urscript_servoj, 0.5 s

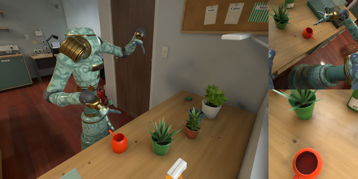R joints -37 1 35 139 -146 57 -108, 235 -311 1053, 76 -12 -64, -12 -99 4, 83, tips 0 -63 88, 0 60 90. L joints 57 42 -28 113 -65 88 -99, 322 63 1315, -15 -81 -56, -94 -5 33, 83, tips 0 50 96, 0 -49 97. Torso joints 580. Camera 321 -798 1441, -2 91 -42, 100 2 0
servoj([-0.6400, 0.0150, 0.6092, 2.4274, -2.5477, 0.9914, -1.8888]) # right
rq_move(0) # right
set_thumb([0.000, -0.063, 0.088]) # right
set_index([0.000, 0.060, 0.090]) # right
servoj([0.9965, 0.7256, -0.4968, 1.9803, -1.1360, 1.5402, -1.7328]) # left
rq_move(0) # left
set_thumb([0.000, 0.050, 0.096]) # left
set_index([0.000, -0.049, 0.097]) # left
set_torso([0.580])

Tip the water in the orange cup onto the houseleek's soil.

servoj([-0.7638, -0.1991, 0.4777, 2.1883, -2.6168, 0.6259, -2.0253]) # right
set_thumb([0.000, -0.065, 0.086]) # right
set_index([0.000, 0.056, 0.092]) # right
servoj([0.9969, 0.7247, -0.4975, 1.9778, -1.1367, 1.5407, -1.7341]) # left
